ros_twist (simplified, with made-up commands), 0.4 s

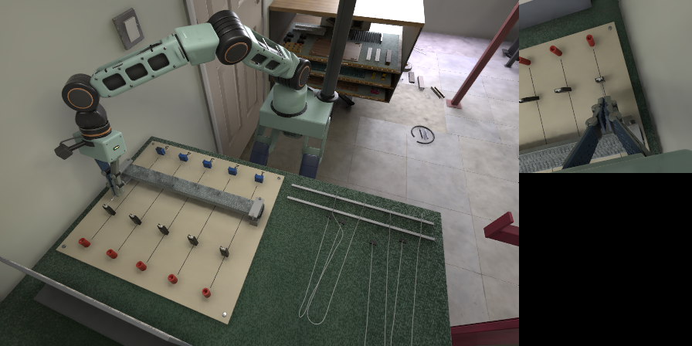R 630 -338 57, 26 0 -97, 0 -100 0, 0. Base. Camera 873 201 644, -58 -23 -78, -35 94 -2

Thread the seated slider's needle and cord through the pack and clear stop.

twist: {linear: {x: 0.021, y: -0.002, z: 0.001}, angular: {x: 0.00, y: 0.00, z: 0.00}}
gripper: {position: 0.000}
cmd_vel: {linear: {x: 0.000, y: 0.000}, angular: {z: 0.000}}
